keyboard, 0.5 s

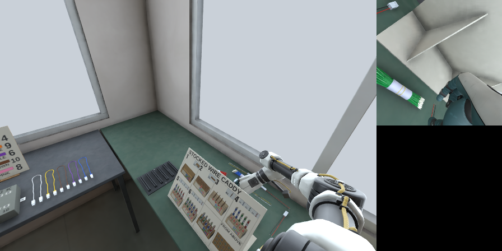R 259 717 511, -23 91 35, -88 -3 -48, 19, tips 15 23 124, 15 71 126, 6 43 74, -10 40 66, -21 39 60. Base. Head -40 32. Camera 1573, 0 53 85, 100 0 0

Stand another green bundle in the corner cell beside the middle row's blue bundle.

> d11 f12 s3 i3 x1
